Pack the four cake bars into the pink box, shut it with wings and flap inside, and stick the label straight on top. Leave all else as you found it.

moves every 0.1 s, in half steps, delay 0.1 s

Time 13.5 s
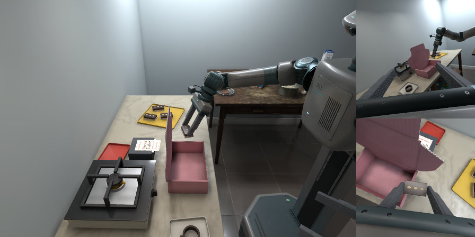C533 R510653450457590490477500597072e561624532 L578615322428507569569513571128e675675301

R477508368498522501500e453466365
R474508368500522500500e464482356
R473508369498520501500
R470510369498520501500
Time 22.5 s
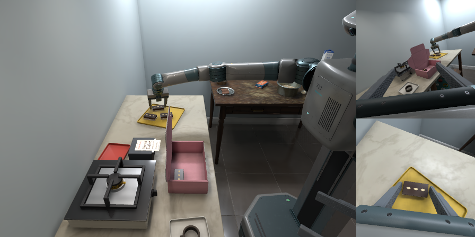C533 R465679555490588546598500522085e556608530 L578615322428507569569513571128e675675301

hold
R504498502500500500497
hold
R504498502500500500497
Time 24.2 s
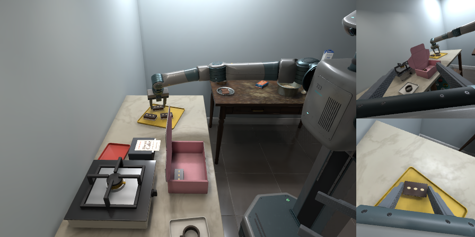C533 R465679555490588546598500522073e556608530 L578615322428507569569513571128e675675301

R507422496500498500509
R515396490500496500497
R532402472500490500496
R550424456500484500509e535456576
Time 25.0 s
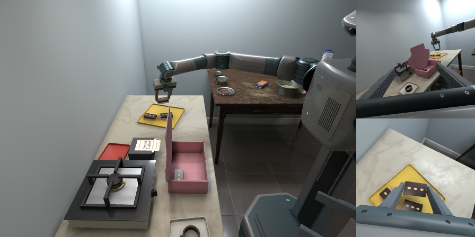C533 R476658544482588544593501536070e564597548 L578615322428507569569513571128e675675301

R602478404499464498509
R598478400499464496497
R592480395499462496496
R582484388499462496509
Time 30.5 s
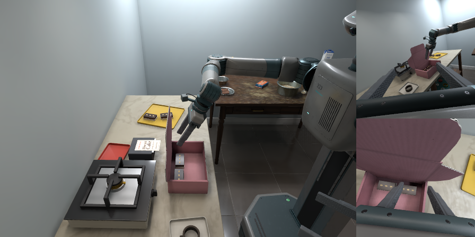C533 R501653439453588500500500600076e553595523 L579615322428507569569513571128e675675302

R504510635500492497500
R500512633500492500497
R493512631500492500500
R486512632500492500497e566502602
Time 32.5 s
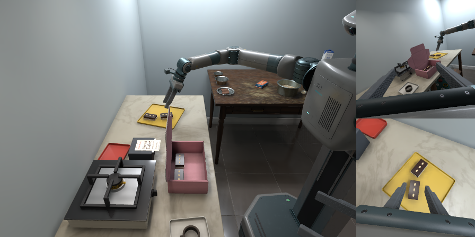C533 R480661529456589491480500598058e586599573 L578615322428507569569513571128e676675302

hold
hold
R502534499
R502568499
R502596499
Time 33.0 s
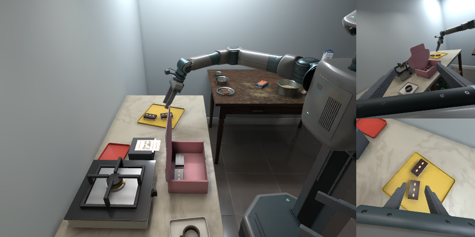C533 R480663529456589491480500598058e586599573 L579615322428507569569513571128e675675302

R501594502500500500497
R503576500500500500496
R503552500
R502528499500500503497
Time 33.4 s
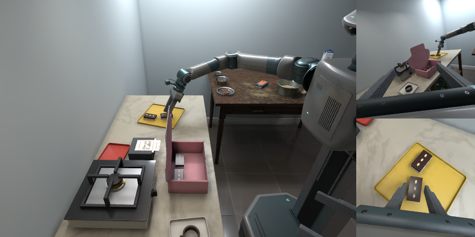C533 R480679529457590491480500598054e586606572 L578615322428507569569513571128e675675301

hold
hold
R503498500500500500497
hold
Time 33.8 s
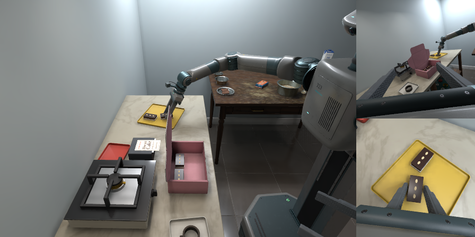C533 R480681529456589491480500598047e586607572 L578615322428507569569513571128e676675302

R503498500500500500497
hold
R502498499500500500497
hold
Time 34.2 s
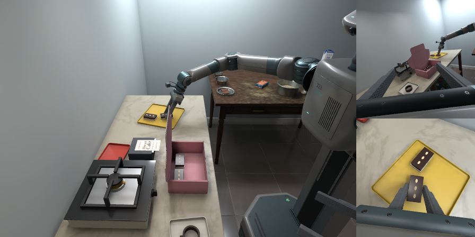C533 R480681529456589491480500598042e586607572 L578615322428507569569513571128e676675302

R502498499500500500497
hold
hold
R501498502
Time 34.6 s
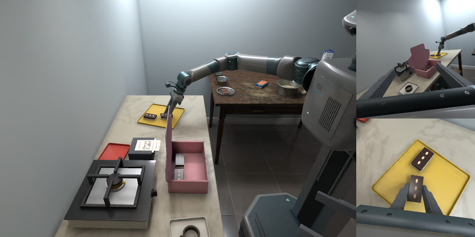C533 R480681529456589491480500598040e586607572 L578615322428507569569513571128e676675302

hold
R501498502500500500497
R503498500500500500496
R503498500500500500509
R503498500500500500497
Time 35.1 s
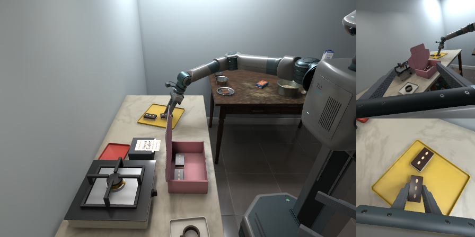C533 R480681529456589491480500598038e586607572 L578615322428507569569513571128e676675302

R503498500500500500509
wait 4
R502498499
hold
hold
R502478499
R502456499
R506416492500498500500e498462504
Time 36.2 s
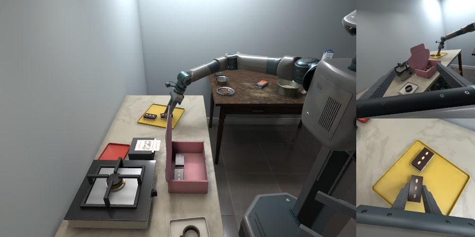C533 R480680529456589491480500598038e586607572 L578615322428507569569513571128e676675302

R515392481500494500500
R537394451500484500500
R559416424500474500500
R576444399500466500500
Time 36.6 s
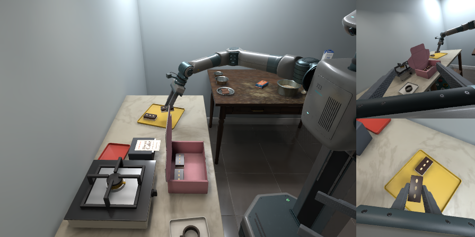C533 R483664524456589489475500597038e587601573 L578615322428507569569513571128e675675301

R584462386499460498500
R587472381499458498500
R588474380499458498500e493486495
R584476375499458498500
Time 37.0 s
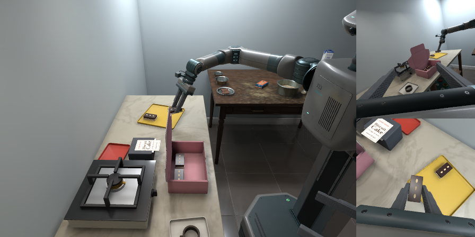C533 R496658506460589480455500589038e589598575 L578615322428507569569513571128e675675301

R579478372499458498500
R571484366499456498500
R560486362499456498500
R550490360500456500500
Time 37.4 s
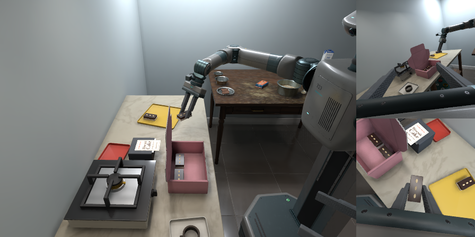C533 R509655485466589471435500576038e585597572 L579615322428507569569513571128e675675301

R542494357500456500500e433500433
R535498355500454500500e427502420
R528500353499456498500e426502413
R521502354499456498500e425508403
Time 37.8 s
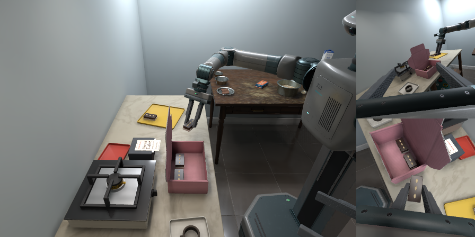C533 R515654461475590464418500557038e575597562 L578615322428507569569513571128e675675301

R513504355498456501500e429510398
R511506355498456501500e432508392
R506508356498458501500
R502510357498458501500
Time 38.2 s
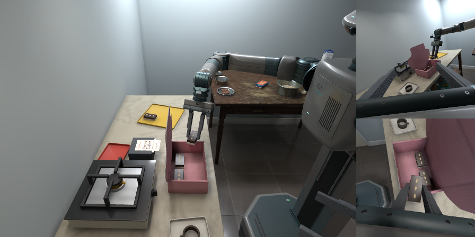C533 R518655437485590458406500534038e563598546 L578615322428507569569513571128e676675302

R499510357498460501500
R495512358498460501500
R494512366498462501500
R496508405498472501500
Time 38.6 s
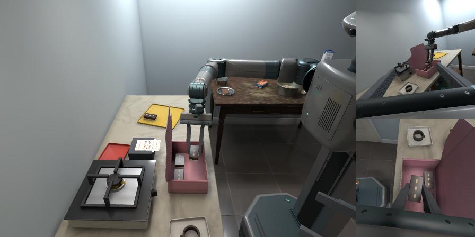C533 R517657413495590456401500511038e554600525 L578615322428507569569513571128e675675301

hold
R501498486
hold
hold
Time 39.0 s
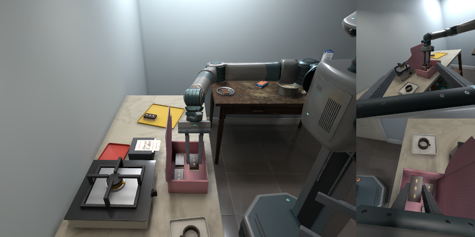C533 R517658404499589455400500502038e551602513 L578615322428507569569513571128e675675301

hold
R501538502
R501576504
R502610506
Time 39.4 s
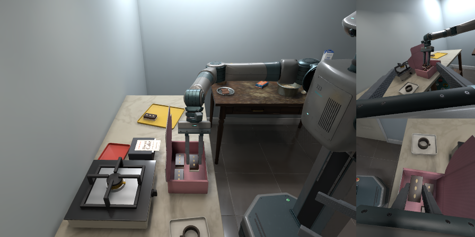C533 R517661404499589455400500502038e551602512 L579615322428507569569513571128e675675301

R501614507
R501592504
R503564503e505532493
R501532502
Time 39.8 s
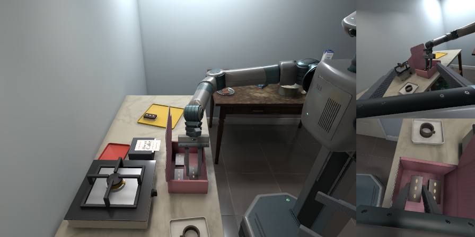C533 R516679404500589455400500502038e552613512 L578615322428507569569513571128e675675301

R504514502500502500511
hold
hold
hold
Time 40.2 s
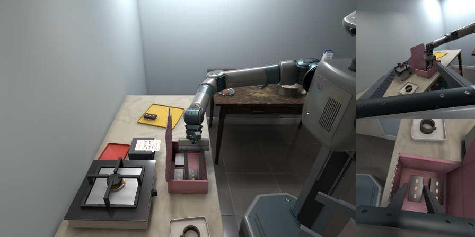C533 R517682404499589455400500503049e552614512 L578615322428507569569513571128e675675301

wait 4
R501496504
hold
hold
hold
R501468502
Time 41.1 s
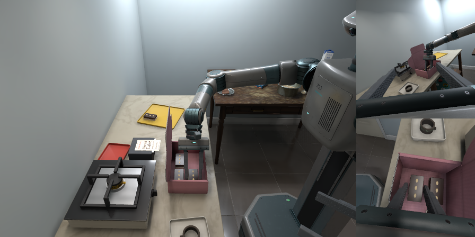C533 R517681404499589455400500503049e552614512 L578615322428507569569513571128e675675301

R501434502
R501396502
R502378506
R503376524500506500500
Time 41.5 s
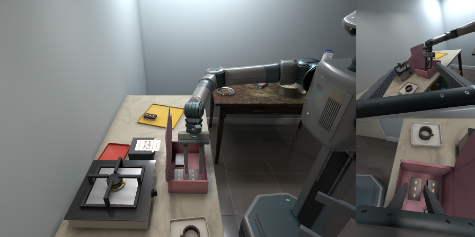C533 R516671404499589455400500503049e552610513 L578615322428507569569513571128e675675301

R503388548500514500503
R503424582500528500500
R504460611500538500500
R505490629500544500500
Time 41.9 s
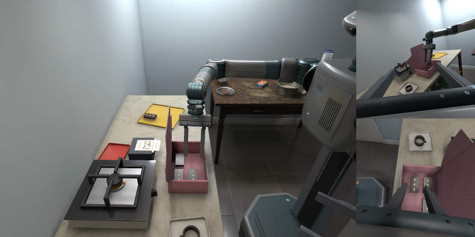C533 R517654413494589455401500512052e552600520 L578615322428507569569513571128e675675301

R504502638500546500500e549490619
R504506638500548500500
R504506638500548500500
R500506636500548500500
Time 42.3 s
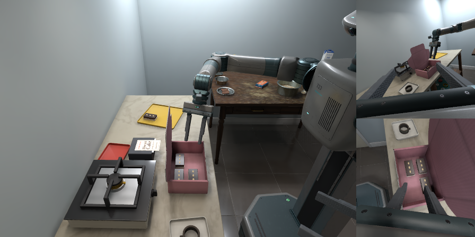C533 R517654435482589458408499538052e560597539 L578615322428507569569513571128e675675301

R493506634500548500503
R482506631500548500500
R472506626500548500500e555496572
R463508621500548500500
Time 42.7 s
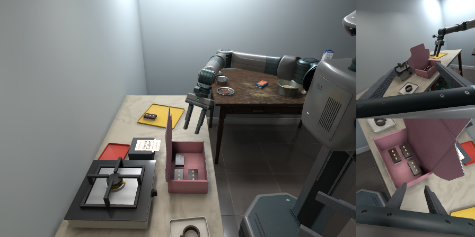C533 R515655457471589464422499562055e570598556 L579615322428507569569513571128e675675301

R456506616500548500500
R446506611500548500500
R439506609500548500500
R432506605501548502500
